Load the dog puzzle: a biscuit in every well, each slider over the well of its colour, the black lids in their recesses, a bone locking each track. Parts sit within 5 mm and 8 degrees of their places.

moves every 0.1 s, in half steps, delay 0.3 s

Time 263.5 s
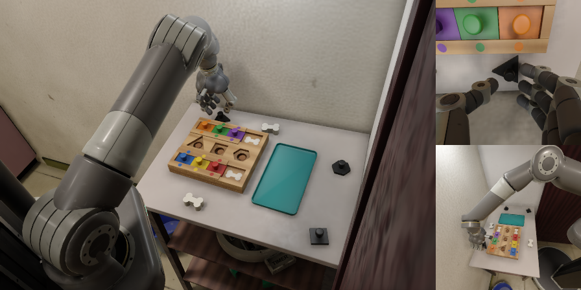C546 R479707501506599512413500549033t500471676i530527678m500527678r470527678e473587408

R499516498
R502532499
R500532500e507524505
R500522500
hold
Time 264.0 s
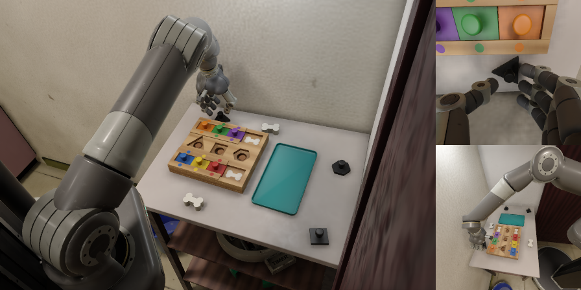C546 R479711501506599512413500549033t500471676i530527678m500527678r470527678e473590409

hold
R500500500
hold
Rt500504500i500496500m500496500r500496500
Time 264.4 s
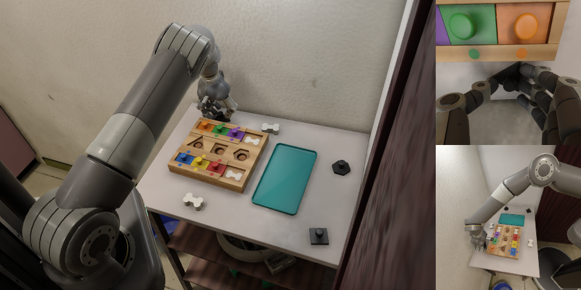C546 R479714501506599512413500549033t500471676i530527678m500527678r470527678e474592409

Rt500511500i500489500m500488500r500488500
R499502498t500511500i500489500
Rt500502500i500499500m500499500r500499500
Rt500504498i500500499m500499499r500500499
R500500500t500507497i500499499m500497498r500500499
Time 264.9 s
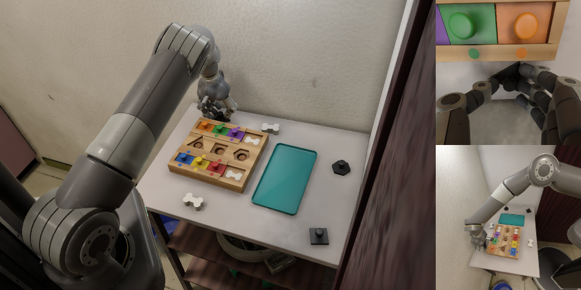C546 R479714501506599512413500549019t500478676i530519678m500519678r470519678e474592409

R500496500i500497499m500495498
R500484500i500497499m500494498r500497499
R502468499i500497499m500493498
R499442494500502500500
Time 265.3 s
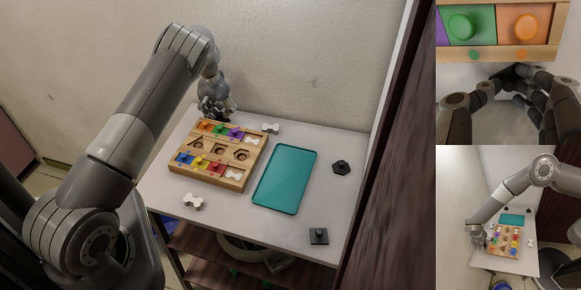C546 R479714501506599512413500549018t500480675i530519677m500521678r470519677e474592409

R491422484500506500500
R478422460501516502500r500499500
R464438433502526504500
R458464418503532505500
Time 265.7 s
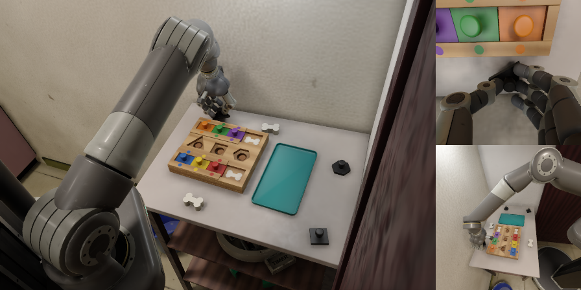C546 R479702499507599512414500550017t500480675i530516676m500521678r470516677e473583406

R455484413503534505500m500492498
R454498411500536504500
R455506413500534504500
R456520419502532504500
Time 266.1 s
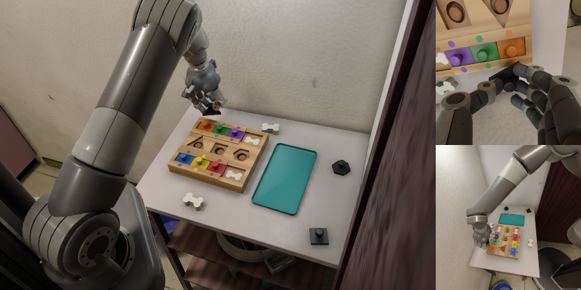C546 R470693482507599514428495569017t500480675i530516676m500521678r470516677e470563396

R463532432502528504500
R476534456501518502500
R490528482
R497518495
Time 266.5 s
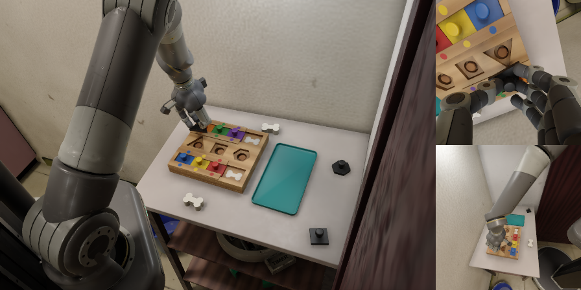C546 R460697465508599514447492584017t500480675i530516676m500521678r470516677e462554391

hold
hold
hold
R500510500
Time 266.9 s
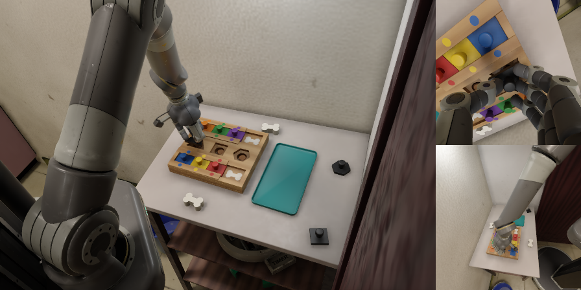C546 R459701462508599514449492586017t500480675i530516676m500521678r470516677e461554393

R500518500
R501516502
R501510502
R503508501503500501500
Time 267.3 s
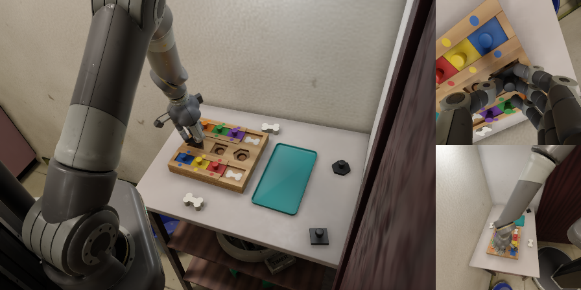C546 R459703462508599514449492586017t500480675i530516676m500521678r470516677e461556394

R503508501
R500510500500500500500
R498510501
hold
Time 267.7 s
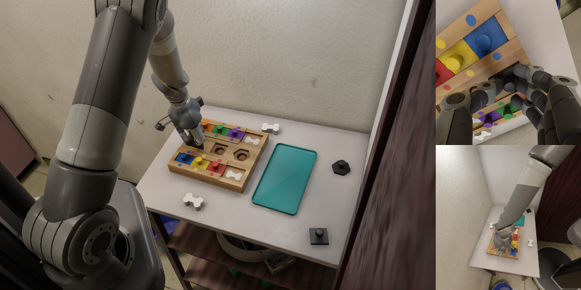C546 R459705462508599515449491586017t500480675i530516676m500521678r470516677e461557395

hold
hold
Rt500502500m500496499
R500502500t500501500m500499500
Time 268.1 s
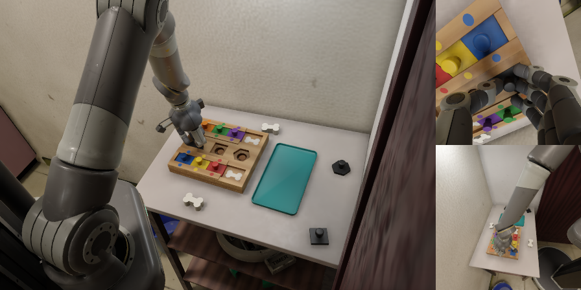C546 R459707463508599514449492586017t500480675i530516676m500521678r470516677e461558396

R502500499t500498500i500502500m500502500r500502500
R502494499t500497500i500503500m500503500r500503500
R502482499t500496499i500505500m500504499r500505500
R507470496t500494500i500507501m500505500r500508501
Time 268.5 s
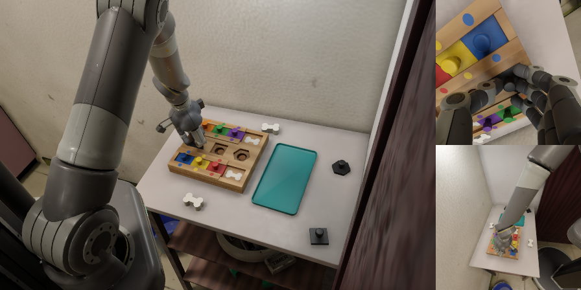C546 R459707463508599514449491586019t500480675i530516676m500522679r470516677e461558396

R531454490500502500500t500494501i500507501m500504500r500508501
R557446483498504501500t500495501i500506501m500502500
R579456478496506502500i500504501r500504501
R592472473496506502500i500503501
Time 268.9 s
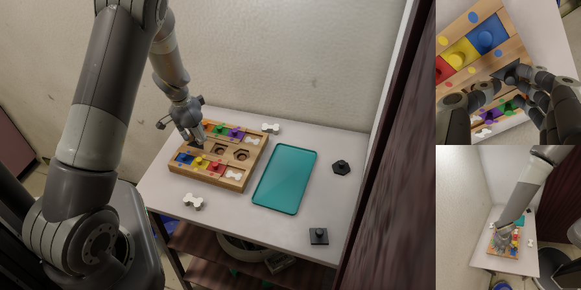C546 R462701462508599514450492586029t500474675i530522677m500527678r470523677e463554392

R597486472498506501500
R599496473497506499500t500499500
R599500473496506500500
R599500473496506500500
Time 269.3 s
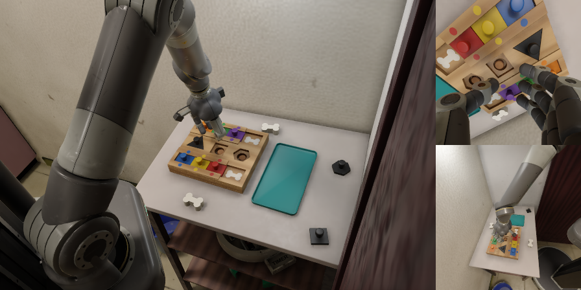C546 R482693456508599512454493588032t500472676i530527678m500527678r470527678e472551382

R599500473498506501500t500499500
R598500471498508501500
R598500471497508499500
R598500471497506499500
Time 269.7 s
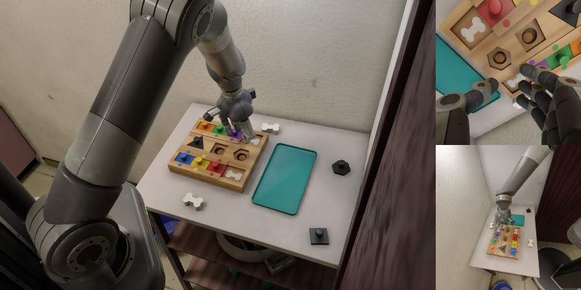C546 R507693449507599509458495591033t500471676i530527678m500527678r470527678e483554376

R598500471497506499500e545526473
R598500471498506501500e543530474
R600500471498506501500e537530480
R599500473497506499500e535532485
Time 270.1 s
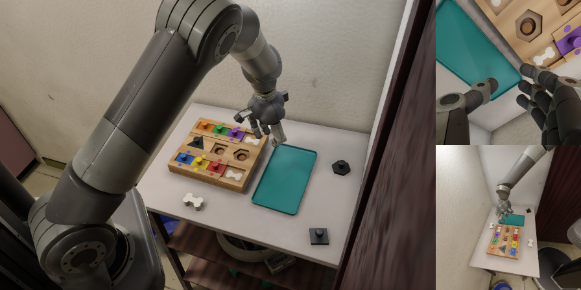C546 R526693444508599507462496593033t500471676i530527678m500527678r470527678e492559370

R598500474497506499500
R597504472498506501500
R598512471498508501500
R595522473497506499500
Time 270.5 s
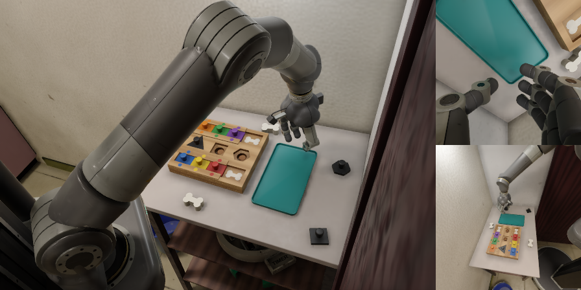C546 R551694437507600504467498594033t500471676i530527678m500527678r470527678e501567366

R581542477497504499500
R561556483499504498500
R535552490
R512536498
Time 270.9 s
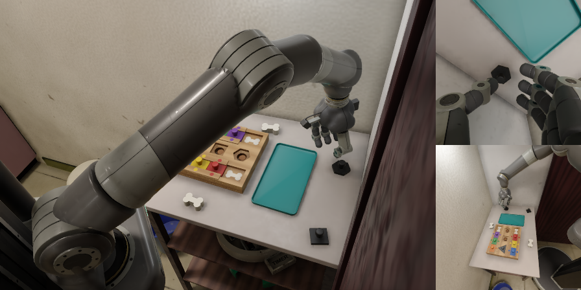C546 R569699431506600502471499596033t500471676i530527678m500527678r470527678e509580366

R501516502
R498504501
hold
hold
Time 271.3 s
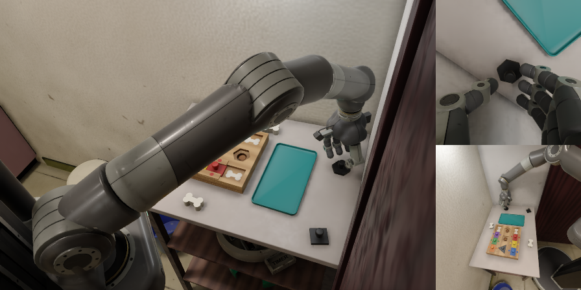C546 R574707430507600502472500596033t500471676i530527678m500527678r470527678e511588367

R500516500
R500532500
R500532500
R500522500500500500500
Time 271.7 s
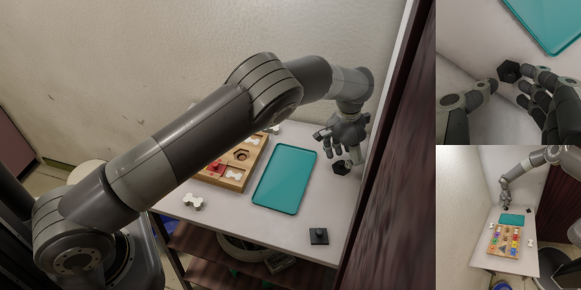C546 R574709430507600502472500596033t500471676i530527678m500527678r470527678e511588367

hold
R500502500
hold
hold
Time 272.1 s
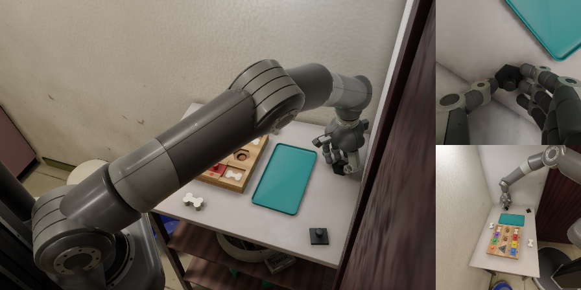C546 R574714430507600502472500596033t500471676i530527678m500527678r470527678e512592368

R500500500t500504500i500496500m500495500r500496500
Rt500511500i500488500m500488500r500488500
Rt500511500
Rt500502500i500499500m500499500r500499500
Rt500503499i500500499m500498499r500500499
R500498500t500506497i500499498m500496497r500499498
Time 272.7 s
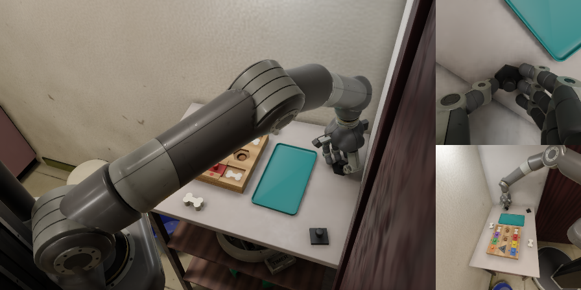C546 R574714430507600502472500596019t500477676i530519678m500519679r470518678e512592368

R497486499t500508497m500494498
R491472500i500496499m500494498r500496499
R471454505i500498500m500493498r500498500
R447446511501500502500
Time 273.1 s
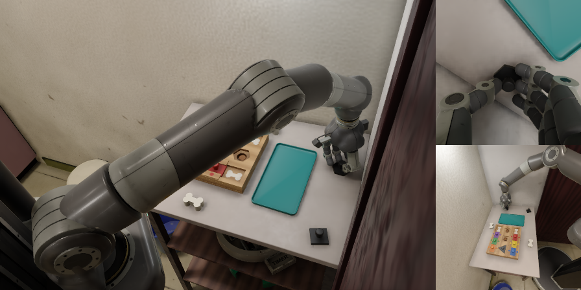C546 R574713430507600502472500596018t500479675i530517677m500520678r470517677e512591368

R423452517503498501500m500492498r500499500
R407468517i500499500
R399480519501498502500
R397488520502498504500
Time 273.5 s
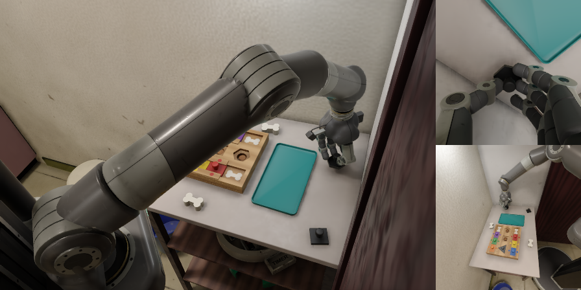C546 R565704432507600503472499596017t500480675i530515677m500521678r470515677e507578366

R397494520504498503500
R399496519
R397496520502500504500e469470510
R397496520504498503500
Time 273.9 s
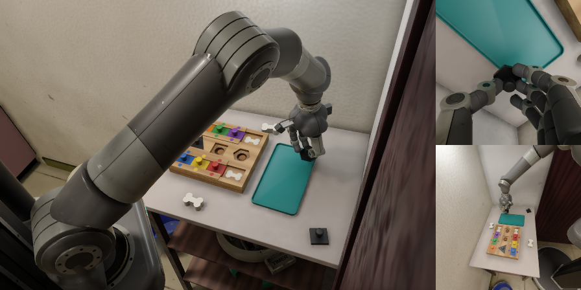C546 R542700436506600505470497595017t500480675i530515677m500521679r470515677e499566368

R397496520
R397498520503498501500
R403502519502498504500
R417506515502498504500
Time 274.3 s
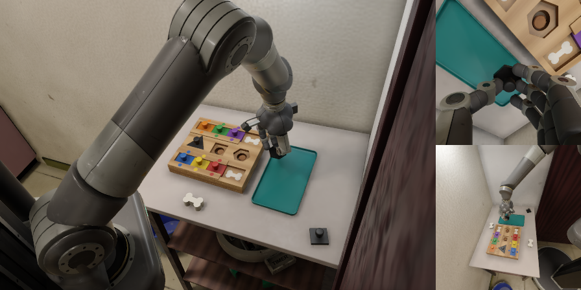C546 R517699441505600508469494595017t500480675i530515677m500521679r470515677e490558371

R442510511
R467514507501500502500
R488510502
hold
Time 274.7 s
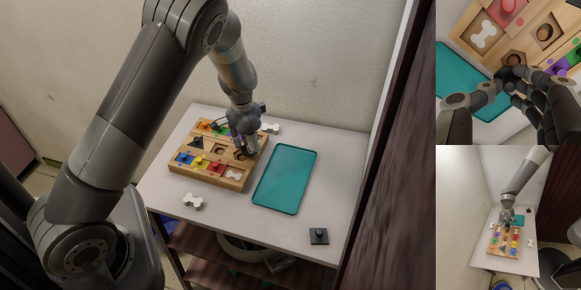C546 R498700445504599510468492595017t500480675i530515677m500521679r470515677e483555376

hold
hold
R500508500t500505499m500491497
R500516500502500499500
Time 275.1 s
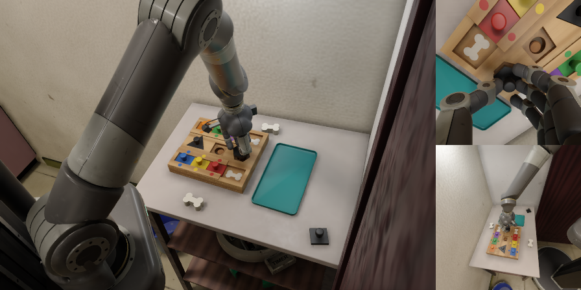C546 R497701445504599510468492595017t500480675i530515677m500521679r470515677e483556377

R500518500
R500516500
R500514500
R500514500
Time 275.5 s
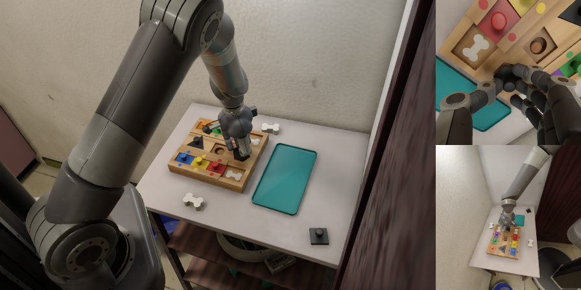C546 R497704445504599510469491595017t500480675i530515677m500521679r470515677e483557379

hold
R499502498
hold
hold
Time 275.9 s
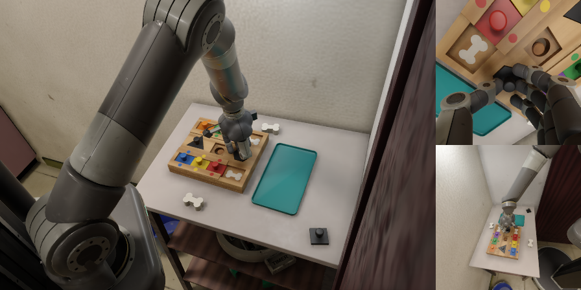C546 R496707445504599510469491595017t500480675i530515677m500521679r470515677e484559380

R500500500t500504499m500493498r500499500
R500502500t500501499m500497499
R500500500t500499500i500501500m500501500r500501500
R500494500t500498500i500503500m500502500r500503500
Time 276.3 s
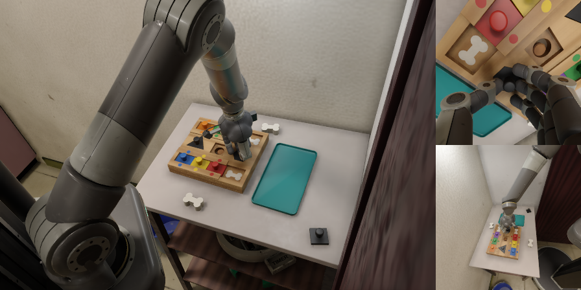C546 R496707445504599511468491594017t500480675i530515677m500521679r470515676e483559380

R500482500t500496500i500504500m500503500r500505500
R504468495t500495500i500505500m500504500r500506500
R518454474500496500500t500493500i500509501m500505499r500509501
R534446450498494501500i500508501r500508501
